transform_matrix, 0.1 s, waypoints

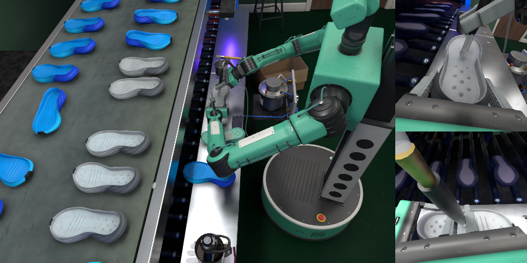R 617 -104 807, 74 30 -60, 39 -92 2, 15. L 595 -46 721, 25 -88 -40, -96 -27 -1, 93. Base. Camera 151 981 1920, 32 -53 -78, -92 -38 -11
right matrix: 0.547 0.387 0.742 0.617 0.251 -0.922 0.296 -0.104 0.799 0.024 -0.601 0.807; gripper: 0.015
left matrix: 0.103 -0.963 0.248 0.595 -0.392 -0.269 -0.880 -0.046 0.914 -0.007 -0.405 0.721; gripper: 0.093
base: 0.000 0.000 0.000

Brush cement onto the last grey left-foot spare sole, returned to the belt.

right matrix: 0.557 0.388 0.734 0.617 0.252 -0.921 0.296 -0.104 0.791 0.020 -0.611 0.806; gripper: 0.000
left matrix: 0.100 -0.964 0.248 0.594 -0.388 -0.268 -0.882 -0.047 0.916 -0.008 -0.401 0.721; gripper: 0.092
